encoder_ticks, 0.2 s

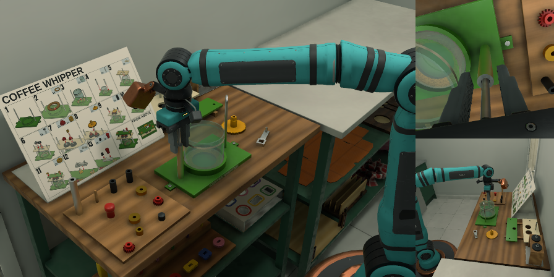R joints -44 2 95 0 83 32, 504 426 123, 0 0 -100, -20 98 0, 30. Base. Camera -349 950 847, 66 -48 -58, -58 -81 0
1549,2067,3134,2049,2989,2418,30,0,0,2048

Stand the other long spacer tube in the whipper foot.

1549,2066,3134,2049,2990,2417,30,0,0,2048
